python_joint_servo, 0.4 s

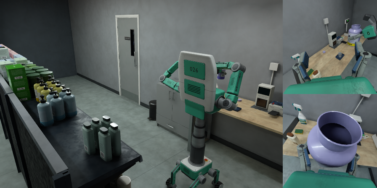R joints 150 -5 76 91 -90 -73 95, 465 115 485, 86 5 -50, 6 -100 0, 84. L joints 142 89 92 116 122 54 4, 393 393 578, 75 -65 -13, -64 -76 7, 116. Torso joints 357. Base. Camera -1678 -1292 1109, 54 77 -34, 82 -58 -1
right.servo_j([2.625, -0.080, 1.326, 1.595, -1.576, -1.275, 1.650])
right.gripper.move(0.084)
left.servo_j([2.480, 1.558, 1.600, 2.032, 2.122, 0.937, 0.075])
left.gripper.move(0.116)
torso.move(0.357)
base.move(0.000, 0.000, 0.000)

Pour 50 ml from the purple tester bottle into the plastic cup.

right.servo_j([2.628, -0.077, 1.336, 1.577, -1.568, -1.284, 1.627])
right.gripper.move(0.074)
left.servo_j([2.489, 1.542, 1.606, 2.015, 2.123, 0.950, 0.083])
torso.move(0.332)
base.move(0.000, 0.000, 0.001)
